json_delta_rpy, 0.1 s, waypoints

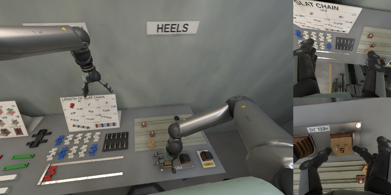R 300 -176 849, 0 0 -100, 4 100 0, 53, tips 0 -37 145, 23 86 141, 0 34 146, -23 86 141. L 640 221 1197, 0 0 -100, 0 -100 0, 126, tips 0 76 145, 23 -74 147, 0 -74 147, -23 -74 147. Base. Camera 137 -12 1592, 71 -10 -69, -14 -99 0

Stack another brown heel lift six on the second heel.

{"right": {"position": {"x": 35.9, "y": 12.1, "z": 16.3}, "rotation": {"roll": 0.5, "pitch": -0.2, "yaw": 0.5}, "thumb": {"thumb_x": 0.0, "thumb_y": -0.9, "thumb_z": 0.0}, "index": {"index_x": 0.0, "index_y": 15.1, "index_z": -10.7}, "middle": {"middle_x": 0.0, "middle_y": 0.4, "middle_z": 0.0}, "ring": {"ring_x": 0.0, "ring_y": 14.5, "ring_z": -10.1}}, "left": {"position": {"x": 0.1, "y": 0.6, "z": -0.2}, "rotation": {"roll": 0.0, "pitch": -0.1, "yaw": 0.0}}, "base": {"forward": 0.7, "left": -0.3, "turn_left": 0.0}}
